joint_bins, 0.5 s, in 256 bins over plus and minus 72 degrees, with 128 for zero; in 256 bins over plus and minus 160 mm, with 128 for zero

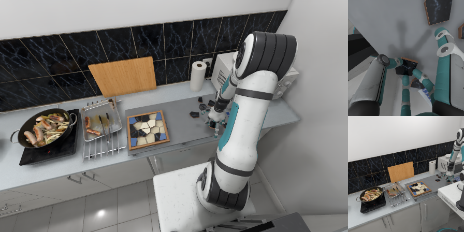R joints 28 31 122 0 27 58, 445 -202 116, 0 0 -100, 8 -100 0, 35, tips 0 -25 147, 94 -30 143, 15 20 147, -16 21 147, -93 -30 143. Torso joints 861. Base. Camera 13 167 898, 57 -14 -81, -24 -97 0

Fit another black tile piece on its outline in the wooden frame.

98 125 129 129 130 131 33 128 128 128 127 129 129 128 128 128 128 128 128 128 128 128 128 128 128 128
